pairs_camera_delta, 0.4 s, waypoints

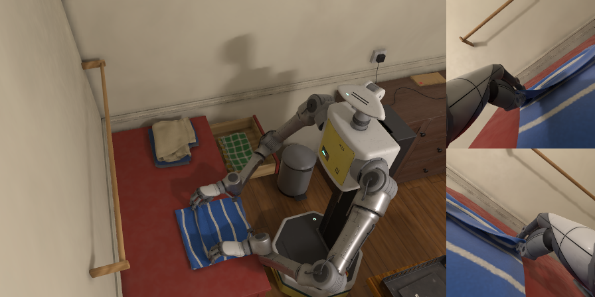R -141 289 1766, -62 69 37, -68 -24 -69, 0, tips 19 54 131, 27 61 137, 5 55 134, -11 52 132. L -46 483 1591, -66 59 46, 73 36 59, 0, tips 19 -54 131, 27 -61 137, 5 -58 135, -11 -51 131. Base. Camera 2328, 0 -68 -74

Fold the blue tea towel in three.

R: position x=+1 y=+1 z=+2 thumb thumb_x=+2 thumb_y=+26 thumb_z=-15 index index_x=-7 index_y=-26 index_z=-12 middle middle_x=+1 middle_y=-8 middle_z=-4 | L: position x=+0 y=+1 z=+1 rotation rx=+0.0 ry=+0.1 rz=-0.1 thumb thumb_x=+3 thumb_y=-26 thumb_z=-15 index index_x=-7 index_y=+25 index_z=-12 middle middle_x=+0 middle_y=+12 middle_z=-7 | base forward=+0 left=+0 turn_left=+0.0
